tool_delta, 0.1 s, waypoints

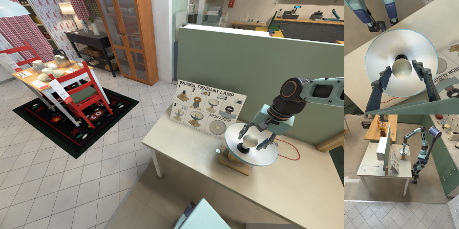R 362 469 272, -1 100 1, -74 -1 67, 70. Base. Head 48 47. Camera 669, 0 73 68, 100 0 0

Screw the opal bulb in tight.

R499500500500500501482 B500500500 E500500
